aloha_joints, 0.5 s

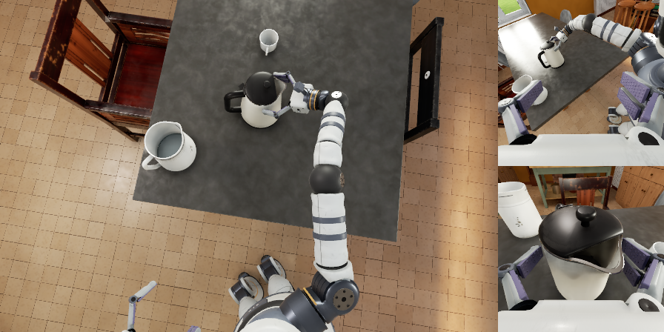R joints 125 27 -42 46 -76 80 -110, 610 -446 928, 75 53 -40, 57 -82 0, 120. L joints 134 64 123 118 140 68 -11, 258 88 1201, 17 -86 -48, -98 -12 -14, 120. Torso joints 409. Camera 310 -145 1878, 14 -10 -98, -59 -81 0
[2.340, 1.109, 2.148, 2.060, 2.440, 1.195, -0.190, 1.00, 2.177, 0.470, -0.741, 0.806, -1.330, 1.404, -1.924, 1.00, 0.409]

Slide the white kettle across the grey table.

[2.339, 1.109, 2.148, 2.060, 2.440, 1.194, -0.191, 1.00, 2.172, 0.470, -0.739, 0.799, -1.327, 1.400, -1.922, 0.67, 0.409]
